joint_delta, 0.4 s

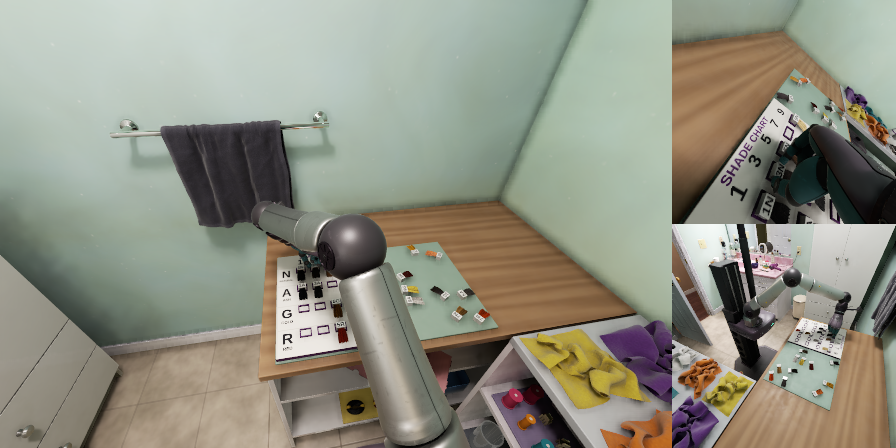R joints -22 50 12 62 -42 89 125, 605 171 45, 0 0 -100, 8 -100 0, 9, tips 15 29 124, 15 62 126, 6 45 62, -10 43 56, -22 42 51. Torso joints 519. Base. Camera 29 148 639, 79 -6 -61, -7 -100 0

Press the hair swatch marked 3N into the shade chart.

R500505499504500492505491t502520493i504479492m500500501r500499500l500500500
